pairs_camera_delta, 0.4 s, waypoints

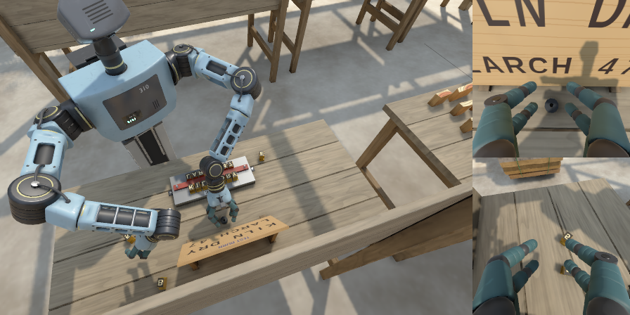R -333 280 773, -67 43 61, -8 -85 53, 40, tips 19 -28 131, 19 28 131, -19 28 131, -19 -28 131. L -44 230 884, 18 89 41, -95 27 -17, 43, tips 19 30 131, 19 -29 131, -19 -29 131, -19 30 131. Base. Camera 1791, -1 -55 -84

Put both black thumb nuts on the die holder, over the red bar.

R: position x=+24 y=+36 z=-25 rotation rx=-2.9 ry=-30.4 rz=-41.7 grip=-1 index index_x=+0 index_y=-1 index_z=+0 middle middle_x=+0 middle_y=+0 middle_z=+0 ring ring_x=+0 ring_y=+0 ring_z=+0 | L: position x=-1 y=+0 z=-1 grip=-1 thumb thumb_x=+0 thumb_y=+0 thumb_z=+0 index index_x=+0 index_y=+0 index_z=+0 middle middle_x=+0 middle_y=+0 middle_z=+0 ring ring_x=+0 ring_y=+0 ring_z=+1 | base forward=+0 left=-1 turn_left=+0.0
